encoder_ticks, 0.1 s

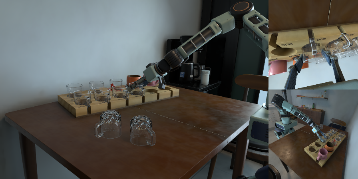R joints 42 58 61 114 44 -44 -75, 694 37 77, 79 0 -61, 0 100 -1, 74. Torso joints 240. Camera -81 898 373, 65 -71 -26, -73 -68 2
2523,2704,2745,3344,2546,1547,1194,74,240

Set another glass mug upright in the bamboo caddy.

2521,2703,2743,3340,2555,1552,1188,84,240
